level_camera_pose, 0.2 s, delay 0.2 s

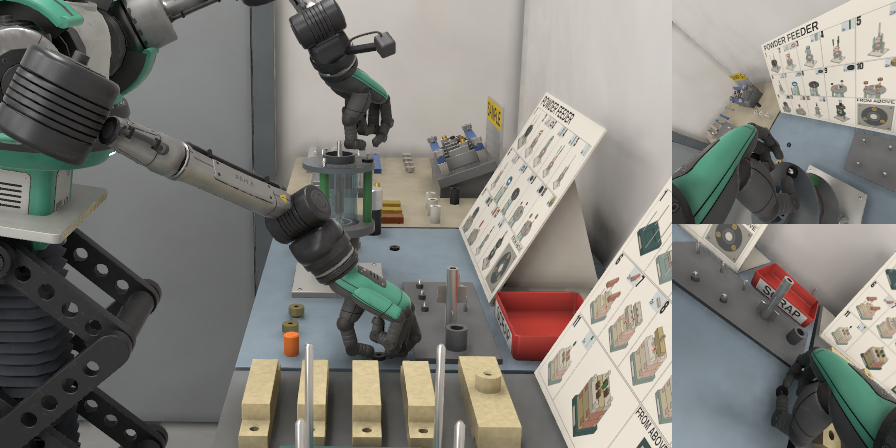R 58 478 1099, -1 100 1, 100 1 -1, 5, tips 18 33 106, 18 60 108, 6 45 63, -10 43 56, -22 42 51. L 50 263 1404, 0 100 1, -59 1 -80, 14, tips 17 -26 107, 17 -67 108, 6 -43 74, -10 -40 66, -21 -39 60. Base. Camera 475, 0 26 97, 100 -1 0
R515619525499600501600501499005t500500500i500500500m500500500r500500500l500500500 L512566601500600501441501420014t500500500i500500500m500500500r500500500l500500500 B500500500

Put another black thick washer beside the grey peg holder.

R515619525499600500600501499010t500497501i500505500m500500501 L512571601500600501441501419014i500499500r500500499l501500499
